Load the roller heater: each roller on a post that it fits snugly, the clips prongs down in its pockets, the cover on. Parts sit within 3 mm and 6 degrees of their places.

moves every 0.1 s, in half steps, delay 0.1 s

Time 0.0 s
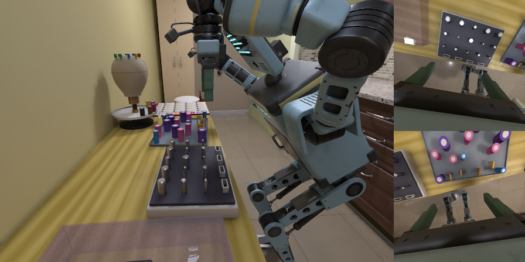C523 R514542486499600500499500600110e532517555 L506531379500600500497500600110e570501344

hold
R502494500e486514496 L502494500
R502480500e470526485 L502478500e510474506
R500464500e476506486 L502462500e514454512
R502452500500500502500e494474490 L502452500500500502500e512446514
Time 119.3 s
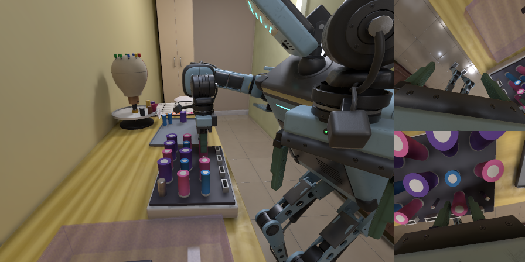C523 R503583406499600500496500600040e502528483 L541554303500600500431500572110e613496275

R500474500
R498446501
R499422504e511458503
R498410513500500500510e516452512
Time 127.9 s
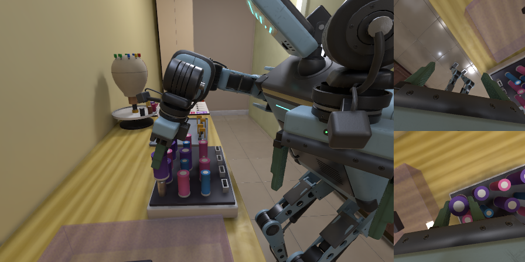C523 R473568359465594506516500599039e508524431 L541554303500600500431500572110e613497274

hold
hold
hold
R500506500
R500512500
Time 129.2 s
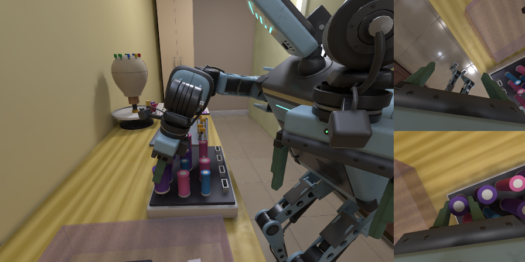C523 R473579359466594505516501599039e506529432 L541554303500600500431500572110e613497274

R500524500
hold
hold
R500510500
R500506500499500498510
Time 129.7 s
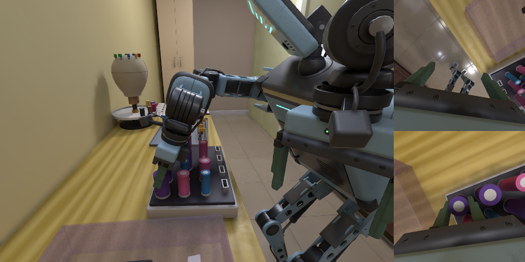C523 R473582359465594505516501599039e506531432 L541554303500600500431500572110e613497274

R500504500499500498509
hold
hold
R500494500
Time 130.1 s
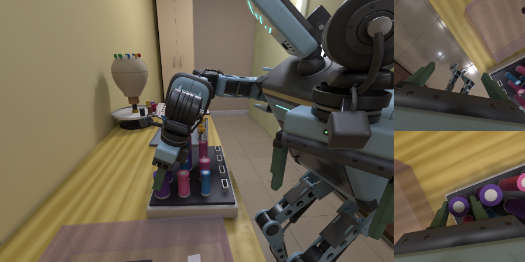C523 R473583359466594505516501599048e506531432 L541554303500600500431500572110e613497274

R500474500
R498446501
R499420503
R500410515500500500486
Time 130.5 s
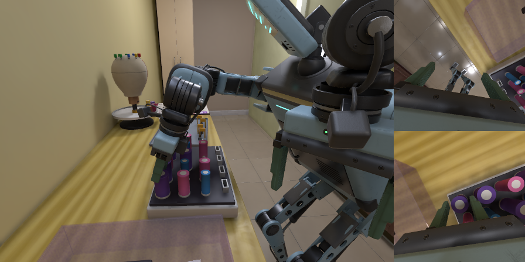C523 R473575359466594504516501599048e506528432 L541554303500600500431500572110e613497274

R496436552
R491470589
R488496607501500496500
R488506609500500494500
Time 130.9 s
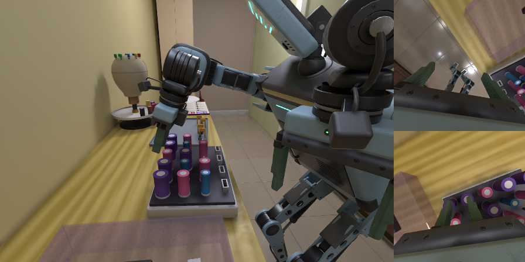C523 R472563373466594504516501599034e505521443 L541554303500600500431500572110e613497274

R490510608499500492500
R492510607499500492500e494506607
R490510608499500492500e502506604
R491510610499500492500e507512601
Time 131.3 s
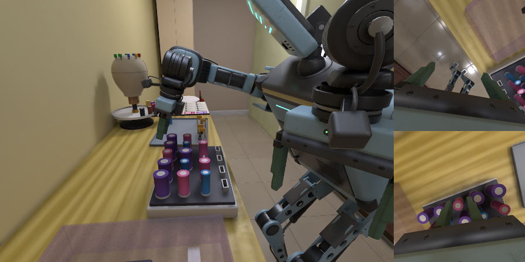C523 R469565397471596503516501599034e501522467 L541554303500600500431500572110e613497274

R490510608499500492500e514512596
R490510608500500494500
R490508608500500494500
R491508610501502491500
